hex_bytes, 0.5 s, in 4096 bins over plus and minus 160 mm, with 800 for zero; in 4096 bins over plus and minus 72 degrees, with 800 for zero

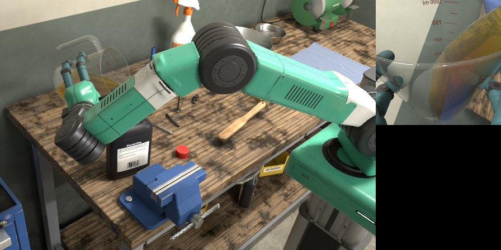R -175 540 839, -14 10 99, 49 87 -2, 111, tips 19 -60 147, 18 67 147, -18 61 147, -18 -56 147. Camera 804, 7 61 79, 99 -12 0

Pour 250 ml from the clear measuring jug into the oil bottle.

8107FA80480680081D3DD800800800800800800800800800800800800
